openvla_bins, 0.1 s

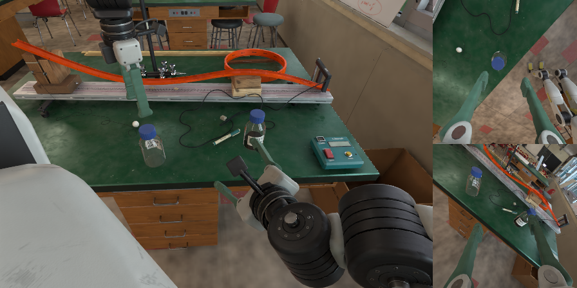R 50 50 512, -24 -29 93, 62 -78 -8, 110. L -200 -108 590, 0 72 69, 54 58 -61, 80. Camera 586, 0 -72 -69

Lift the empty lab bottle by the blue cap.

127 129 135 133 125 138 226 128 129 133 128 143 142 164
